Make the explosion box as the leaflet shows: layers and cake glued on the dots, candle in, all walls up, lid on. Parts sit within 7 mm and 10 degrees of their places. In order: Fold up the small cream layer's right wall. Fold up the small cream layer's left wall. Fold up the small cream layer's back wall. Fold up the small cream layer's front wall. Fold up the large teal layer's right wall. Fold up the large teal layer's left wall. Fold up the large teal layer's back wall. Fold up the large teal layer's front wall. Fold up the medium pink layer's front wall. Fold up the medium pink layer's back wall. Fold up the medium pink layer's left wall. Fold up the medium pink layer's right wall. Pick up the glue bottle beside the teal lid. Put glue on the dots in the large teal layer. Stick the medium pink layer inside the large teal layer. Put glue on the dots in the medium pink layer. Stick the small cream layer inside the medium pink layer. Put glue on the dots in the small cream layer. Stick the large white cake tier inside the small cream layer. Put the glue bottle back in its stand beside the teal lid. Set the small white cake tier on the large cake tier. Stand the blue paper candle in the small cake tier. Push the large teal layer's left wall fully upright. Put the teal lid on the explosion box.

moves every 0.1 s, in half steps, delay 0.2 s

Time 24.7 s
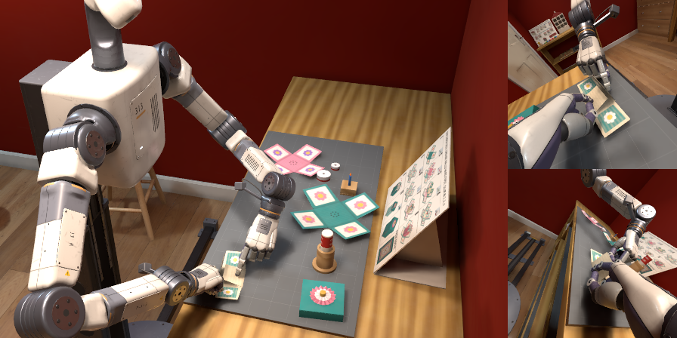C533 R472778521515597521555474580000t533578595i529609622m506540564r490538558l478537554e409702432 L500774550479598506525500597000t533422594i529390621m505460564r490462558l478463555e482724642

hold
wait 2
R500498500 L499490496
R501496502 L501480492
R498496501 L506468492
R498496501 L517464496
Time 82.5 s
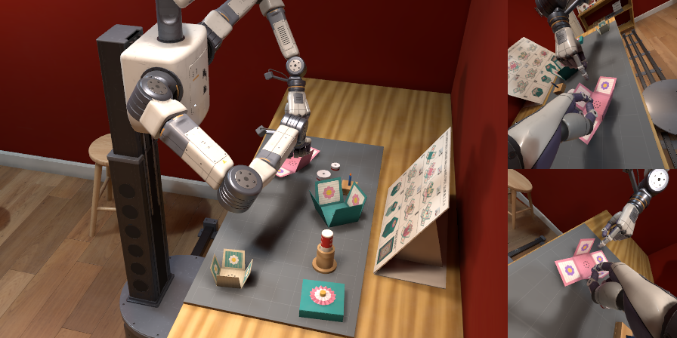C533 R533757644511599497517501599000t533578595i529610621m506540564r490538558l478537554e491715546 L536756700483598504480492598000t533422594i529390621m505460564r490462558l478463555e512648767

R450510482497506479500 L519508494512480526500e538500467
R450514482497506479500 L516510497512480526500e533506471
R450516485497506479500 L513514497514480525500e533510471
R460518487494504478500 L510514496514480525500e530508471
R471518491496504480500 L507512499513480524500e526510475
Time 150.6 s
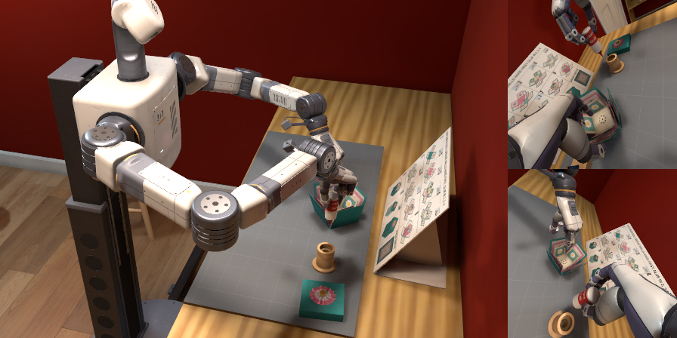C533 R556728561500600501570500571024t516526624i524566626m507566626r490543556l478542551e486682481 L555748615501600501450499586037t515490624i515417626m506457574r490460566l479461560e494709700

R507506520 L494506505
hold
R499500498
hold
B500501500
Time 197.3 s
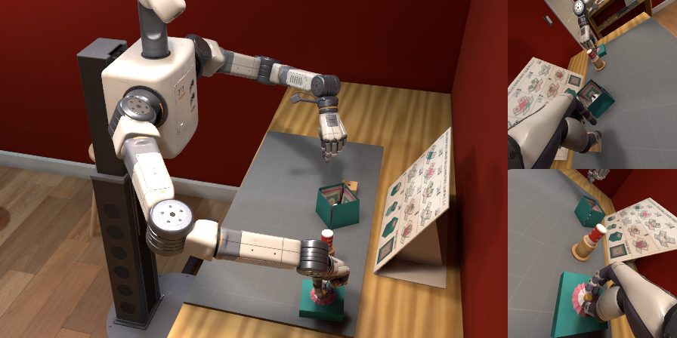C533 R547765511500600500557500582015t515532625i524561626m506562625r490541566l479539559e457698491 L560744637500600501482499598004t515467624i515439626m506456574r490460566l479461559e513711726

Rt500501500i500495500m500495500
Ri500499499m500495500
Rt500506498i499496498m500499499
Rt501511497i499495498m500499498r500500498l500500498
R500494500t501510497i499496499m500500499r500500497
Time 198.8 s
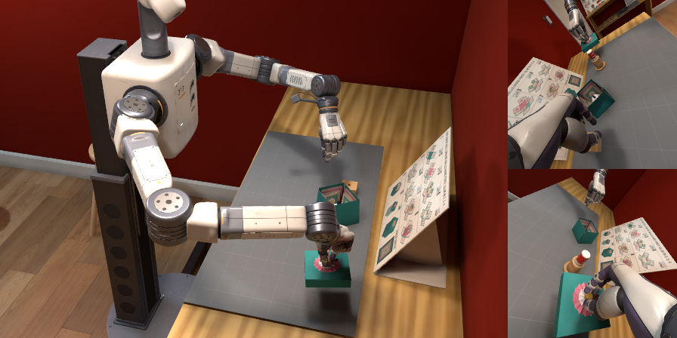C533 R548737518500600500547500588007t515535625i525557626m507559625r490541559l479541553e459688490 L560744637500600501482499598004t515467624i515439626m506456574r490460566l479461559e513711726

R522448595500486500500
R523462599501486502500
R524472604501488502500l500500499
R525480605500488500500r499501499
R525488608500486500500t501509498e561494543
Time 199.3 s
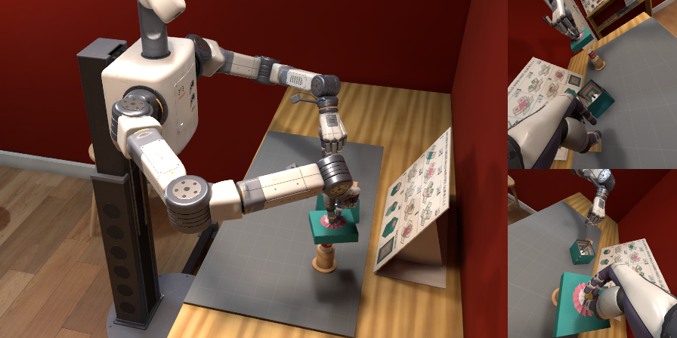C533 R554725542500600500537500593007t515535624i525557626m507559625r490542557l478542552e471684496 L560744637500600501482499598004t515467624i515439626m506456574r490460566l479461559e513711726

R523496609500486500500i498494498e558496545
R523502609502488499500e559498550
R525508608502488499500e558502555
R525514605500488500500
R524522607500486500500
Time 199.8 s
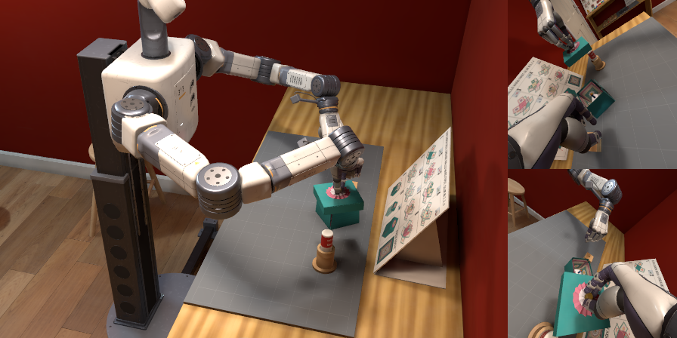C533 R561724571500600500526500597007t515535625i524557626m507559625r490543557l478542551e487683508 L560744637500600501482499598004t515467624i515439626m506456574r490460566l479461559e513711726

R524530604500486500500
R521544598502488499500t502510497r500500499
R519554586502488499500e538522568
R513562560500486500500
R508556533499488498500
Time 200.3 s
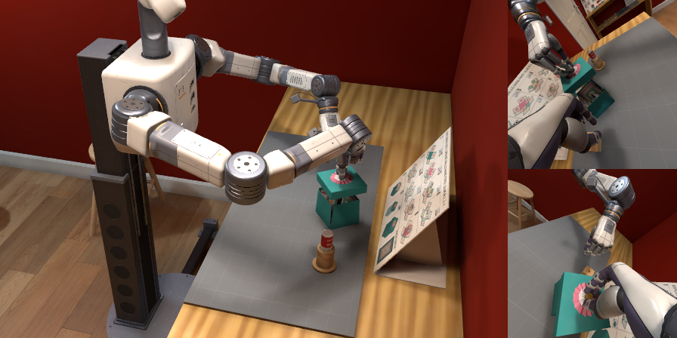C533 R567733596499600501514500599007t515535625i524557626m507559625r490543556l478542551e500688526 L560744637500600501482499598004t515467624i515439626m506456574r490460566l479461559e513711726

R502538514500492497500
hold
hold
hold
R500500500
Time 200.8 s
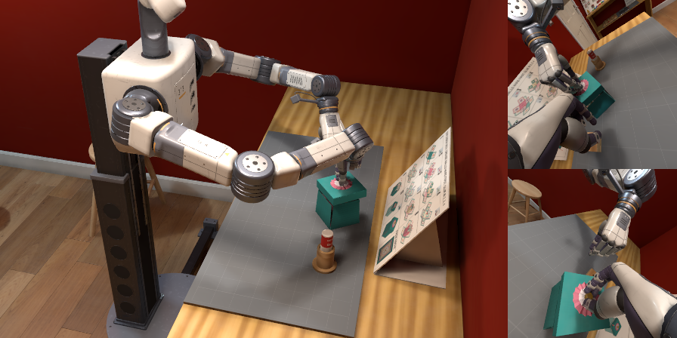C533 R568741601500600500508500600007t515535625i524557626m507559625r490543556l478542551e502692531 L560744636500600501482499598004t515467624i515439626m506456574r490460566l479461559e513711726

R498504501501500504500
R493510501504500510500
R493514501504500510500
R497514500502500506500
R500512500
R500512500
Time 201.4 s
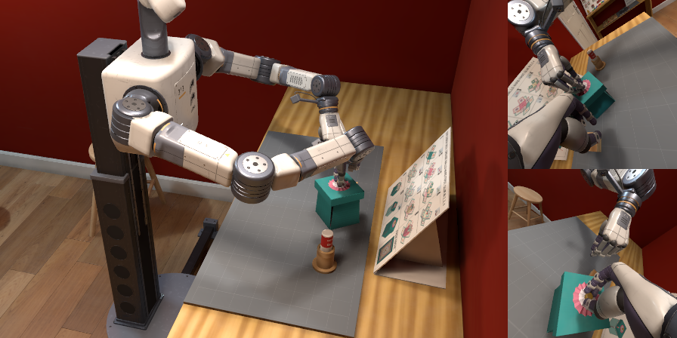C533 R566743601495600502508498600007t515535625i524557626m507559625r490543556l478542551e502694533 L560744637500600501482499598004t515467624i515439626m506456574r490460566l479461559e513711726

R502510499
hold
hold
hold
R501506502
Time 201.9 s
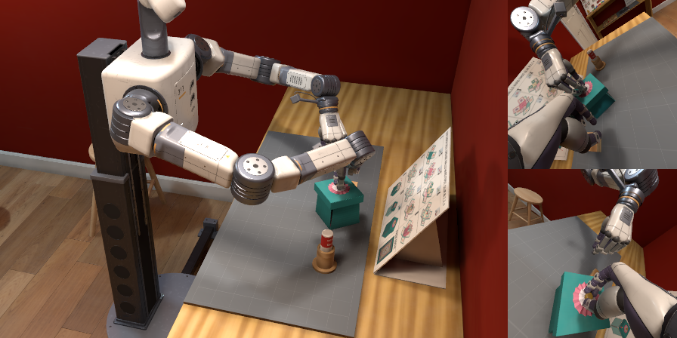C533 R567745601494600502508498600007t515535625i524557626m507559625r490543556l478542551e502695533 L560744637500600501482499598004t515467624i515439626m506456574r490460566l479461559e513711726

R503512500
R504516499
R504516499
R503512500
R500508500t502507498i499495498
R500504500t501502500i500498500m500499500
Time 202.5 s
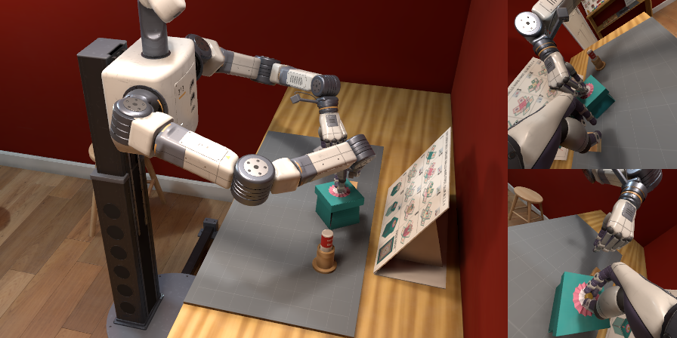C533 R567749601494600502508498600007t515535625i524557626m507559625r490543556l478542551e502697534 L560744637500600501482499598004t515467624i515439626m506456574r490460566l479461559e513711726

Rt500499500i500501500m500501500
Rt500497500i500503500m500504500
Rt500495500i500505500m500505500
Rt500493499i500510499m500508500r500500503l500499501
Rt500495499i499506499m500504500r500499504l501498505
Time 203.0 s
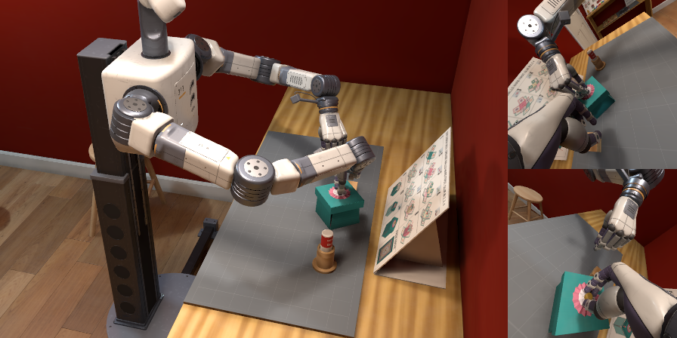C533 R567750601494600502508498600012t515533625i524559626m507561625r490543556l478542551e502697535 L560744637500600501482499598004t515467624i515439626m506456574r490460566l479461559e513711726

Rt500498499m500501500r500498507l500499504
Rr500499504l500499503
Ri500499500r500501503l500500502
Rr500500502
Rr500500502l501500502
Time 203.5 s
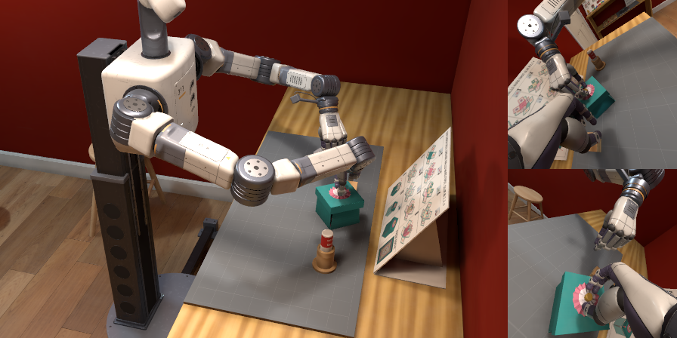C533 R567749601494600502508498600023t515528624i523566625m507565625r490541562l478540556e502697535 L560744637500600501482499598004t515467624i515439626m506456574r490460566l479461559e513711726

hold
Rr500500502l500500502
R500496500
R500486500r500499501l500500501
R500472500
R500460500e505474493
R496454493l501499501
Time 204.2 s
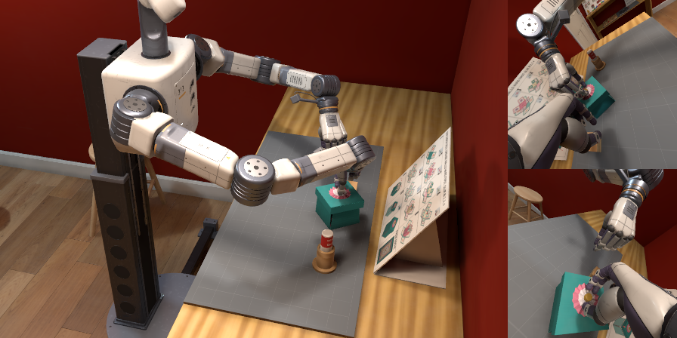C533 R567748601494600502508498600022t515528624i524565625m507565625r490541566l478540559e502696534 L560744637500600501482499598004t515467624i515439626m506456574r490460566l479461559e513711726

R487452479
R477454459
R465458438
R457466426
R456472422e453486427
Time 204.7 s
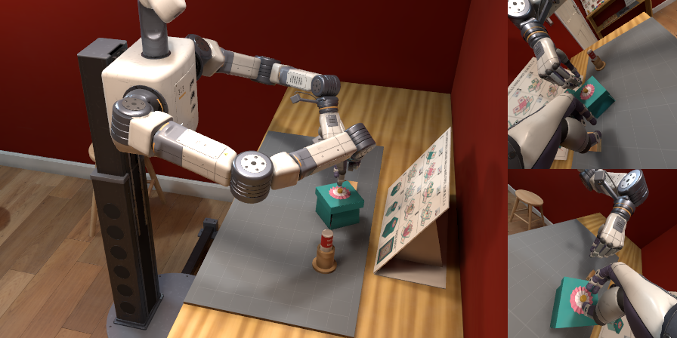C533 R564736595495600502508498600022t515528624i524565625m507565625r490540566l479539560e498690525 L560744637500600501482500598004t515467624i515439626m506456574r490460566l479461559e513711726

R458476428e455486436
R466482439e464490452
R477490462
R489496481
hold
